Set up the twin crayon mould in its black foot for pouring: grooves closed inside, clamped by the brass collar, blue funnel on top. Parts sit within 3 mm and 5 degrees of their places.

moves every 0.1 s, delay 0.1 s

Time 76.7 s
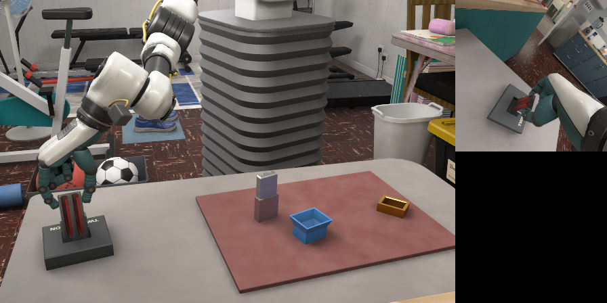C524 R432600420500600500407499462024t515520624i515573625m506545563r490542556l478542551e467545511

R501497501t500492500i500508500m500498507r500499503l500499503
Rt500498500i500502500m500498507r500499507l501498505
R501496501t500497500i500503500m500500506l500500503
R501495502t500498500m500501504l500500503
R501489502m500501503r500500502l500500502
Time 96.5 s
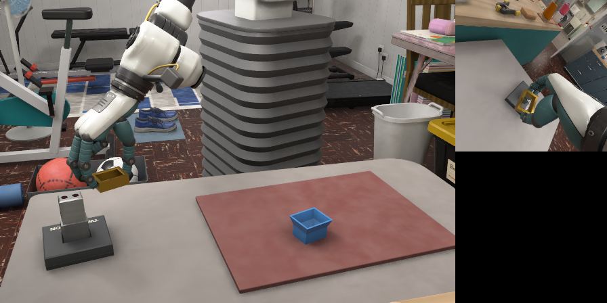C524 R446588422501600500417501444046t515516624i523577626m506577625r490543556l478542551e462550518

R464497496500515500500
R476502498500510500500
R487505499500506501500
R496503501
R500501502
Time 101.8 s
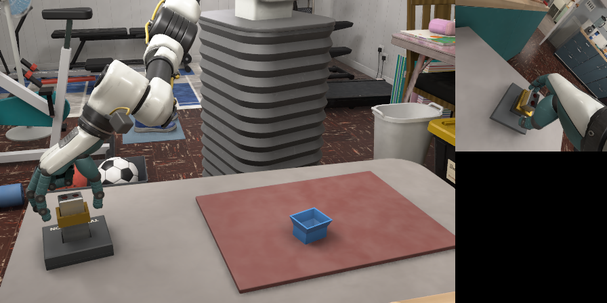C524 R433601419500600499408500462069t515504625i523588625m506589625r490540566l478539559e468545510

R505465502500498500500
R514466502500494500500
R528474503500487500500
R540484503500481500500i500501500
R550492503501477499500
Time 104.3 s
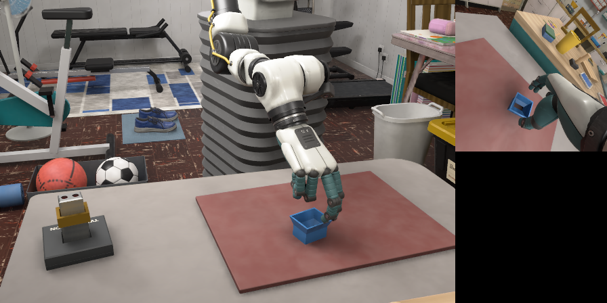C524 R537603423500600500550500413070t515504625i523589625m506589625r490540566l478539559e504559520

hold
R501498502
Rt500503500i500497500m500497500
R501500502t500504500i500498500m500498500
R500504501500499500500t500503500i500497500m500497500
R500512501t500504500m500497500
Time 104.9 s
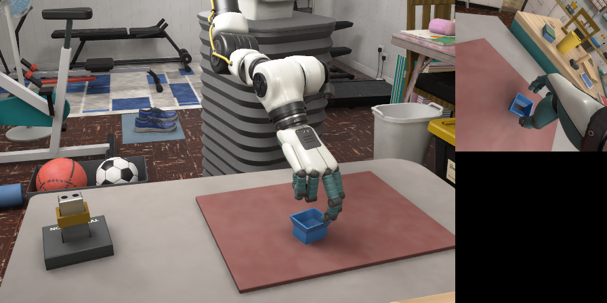C524 R537604423500600500550500413065t515507625i523587625m506587625r490540566l478539559e504559520

R500518501t500499500i501500500m500500501
R501520502t500499500i501500500m500500501
R501518502t500504500i500495500m500495500
R500512501t500504500i500495500
R500505501t500504500i500495500m500494500
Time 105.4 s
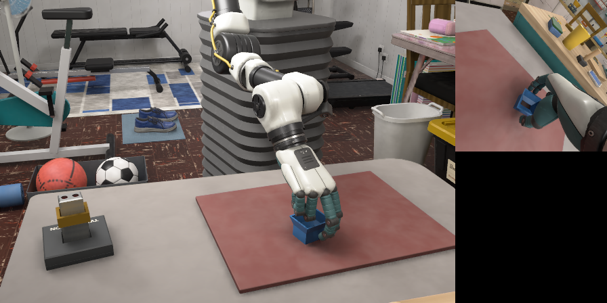C524 R537614423500600501550500414058t515510625i524583625m506583626r490540566l478539559e505559520

R500501501t500504500i500495500m500495500
Rt500504500i500495500m500495500
R500498501t500504500i500495500m500494500
Rt500504500i500495500m500495500
Rt500504500i500495500m500495500
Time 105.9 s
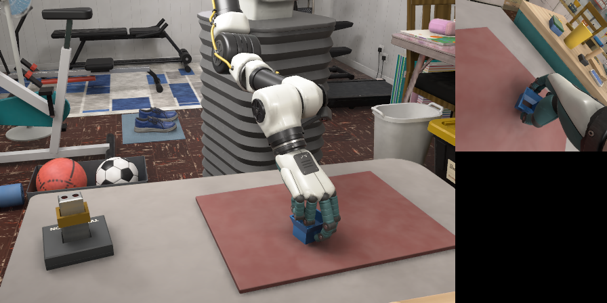C524 R537615423500600500550500414043t515516625i524575626m506573626r490540566l478539559e505559520

Rt500504500i500495500m500494500
Rt500505500i500495500m500494500
Rt500505500i500495500m500494500
Rt499500500i500494500m500500499
Rt500503499i500498499m500497498
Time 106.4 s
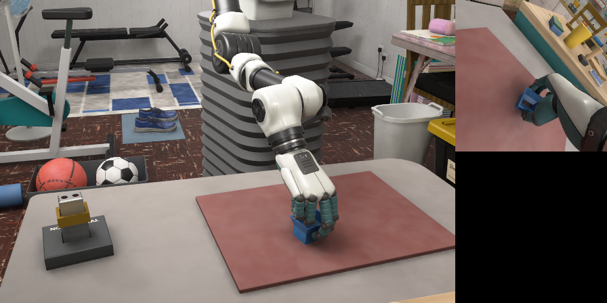C524 R537614423500600500550500414034t515519625i524568626m506568626r490540566l478539559e505559520

Rt501510498i499497499m500495498r500500498l501500499
Rt502516497i499495498m500493498r500500497l501501497
Rt501516497i499493498m500492498r500500497
R500499501r500500497l501500497
Rr500500497l500500498
Rr500500497l500500498
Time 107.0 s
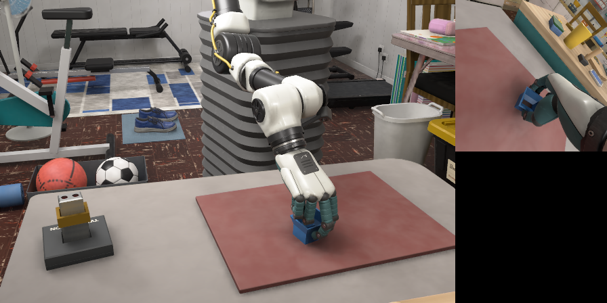C524 R537615423500600500550500414031t515521624i524568625m507568625r490540562l479540556e505559520

Rr500500497l500501498
hold
Rr500501497l500501498
hold
R498498500
R493496500r500501499l500501499
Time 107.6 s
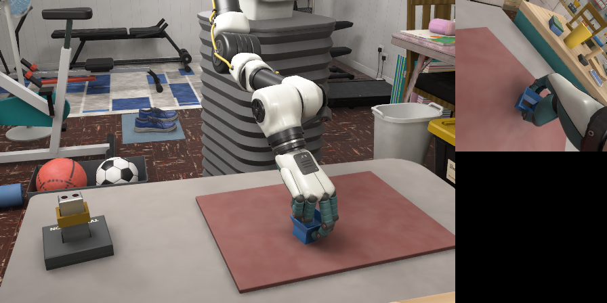C524 R537615423500600500550500414031t515521624i524568625m507568625r490541557l478541552e505558520

R485493500
R474489500499501500500
R463486500499502500500r500501499
R455483500
R450482499500502499500
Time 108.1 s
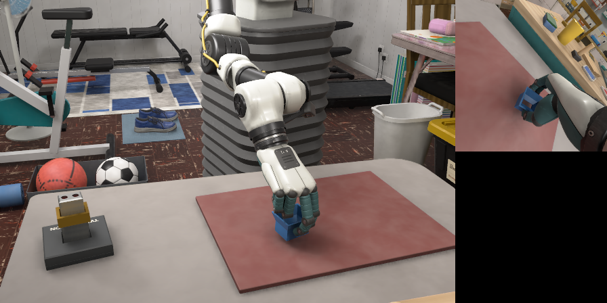C524 R526611422500600499549499413031t515521624i524568625m507568625r490542556l478542551e496560521

R447481499500502499500
R447480499500502500500
R448480499500502500500
R448480499500502500500
R446480499499502500500
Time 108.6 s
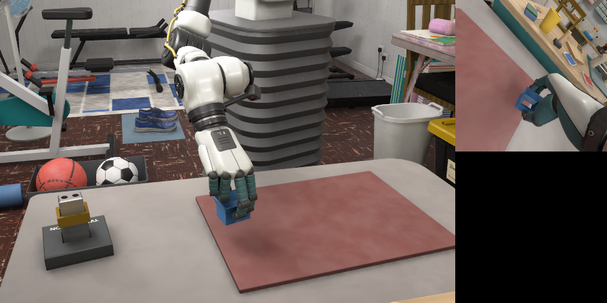C524 R500603421501600499546499411031t515521624i524568625m507568625r490543556l478542551e473557521

R447481499499502500500
R447481499500502500500
R447480499500502500500
R446480499500502500500
R447480499499502499500
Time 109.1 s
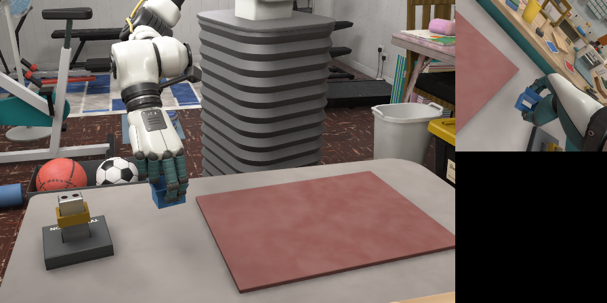C524 R469593420501600498543498410031t515521624i524568625m507568625r490543556l478542551e447542522

R448481499499502500500
R448481500499502500500
R450484500500502500500
R454489500500502500500
R465498500
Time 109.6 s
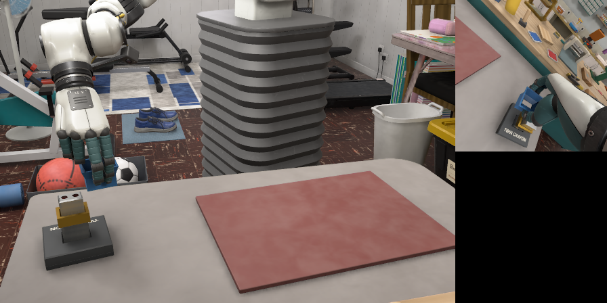C524 R442585418502600498539497408031t515521624i524568625m507568625r490543556l478542551e437529521

R478507500
R491511501
R498508502
R500502502
hold
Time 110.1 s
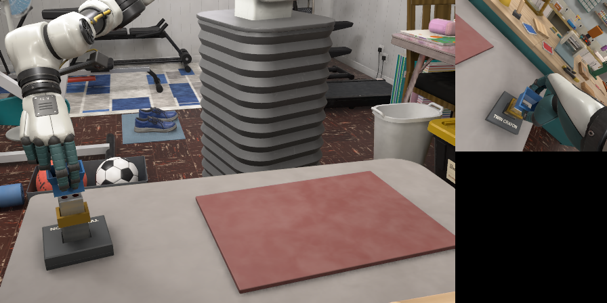C524 R433588418502600497539497408031t515521624i524568625m507568625r490543556l478542551e439529518

hold
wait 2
R502498502
hold
R502497503
hold
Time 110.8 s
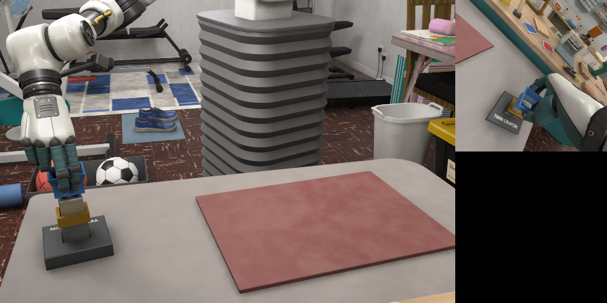C524 R433589418502600497539497408031t515521624i524568625m507568625r490543556l478542551e439530518

hold
hold
R501500501499500501500
R501502502498501501500
R501503502t502515497m499492497
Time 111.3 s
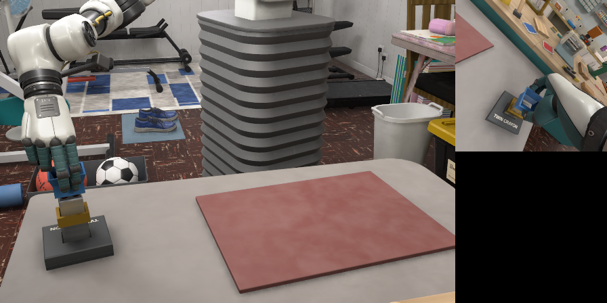C524 R434589418501600496538496408031t515521624i524568625m507568625r490543556l478542551e439530519

R500503502499500501500
R501504502
R501505502
R500505502
R501505502
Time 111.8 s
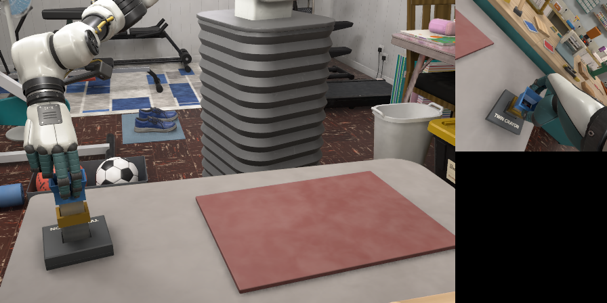C524 R433592418500600495539496408031t516521624i524568625m506567625r490543556l478542551e440531519

R501504502
R501503502
hold
hold
Rt500511498i500495499m500494498
R501498502t500504500i500498500m500498500
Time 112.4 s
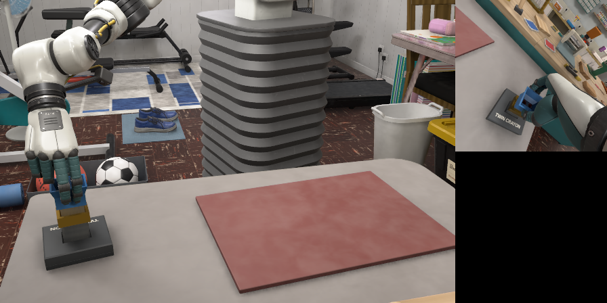C524 R433594418500600495539496408033t516521624i524569625m506568626r490543556l478542551e441532519

Rt500499500i500501500m500501500
Rt500497500i500503500m500503500
Rt500495500i500505500m500505500
Rt500484500i500518500m500519500r500500503l501498502
R501496501t500487500r500499504l500499503
R501493501t499492500r500498507l500498505
R501487502r500499504l500499504
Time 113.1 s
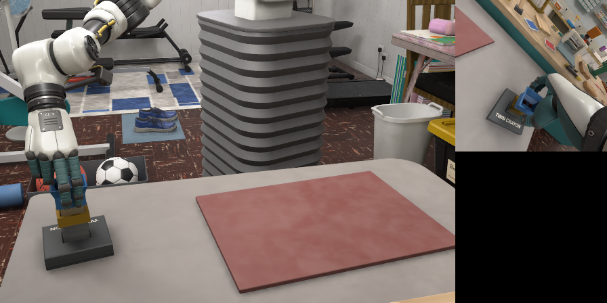C524 R433594418500600496539496408062t516507625i524585626m506585626r490542559l478541553e441532519

R501480502r499501503l500500502
R500472501r500500502l501500502
R499465500t500494500i500506500m500506500r500499503
R497463495t500483499i499515500m500518500l500500502
R494466490t500484499i499514500
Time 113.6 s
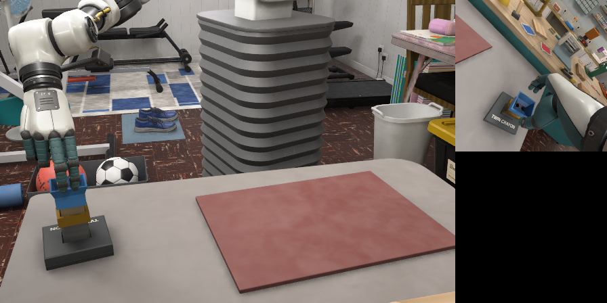C524 R433582417500600495539496408075t515502625i524592626m506592626r490540565l479540558e436526520

R493474488l500500501
R495482490i500504499
R497489494
R499493498t500499500
hold
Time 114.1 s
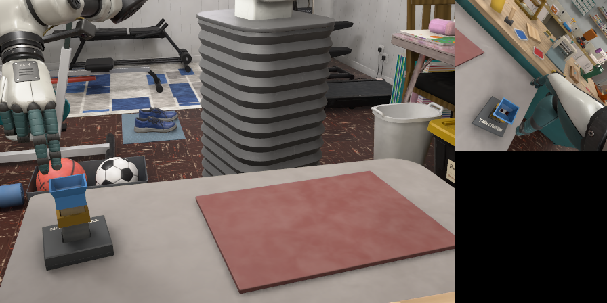C524 R430573412500600496539496408096t515488623i523606624m506606626r490540566l478540559e442524512

hold
hold
hold
hold
hold
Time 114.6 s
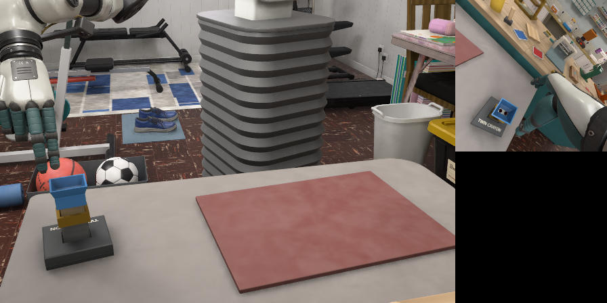C524 R430572411500600496539496408096t515488623i523606624m506606626r490540566l478540559e442524512

hold
hold
hold
hold
hold
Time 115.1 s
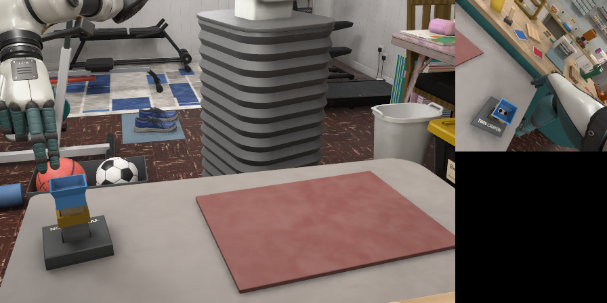C524 R430572411500600495539496408096t515488623i523606624m506606626r490540566l478540559e442524512

done
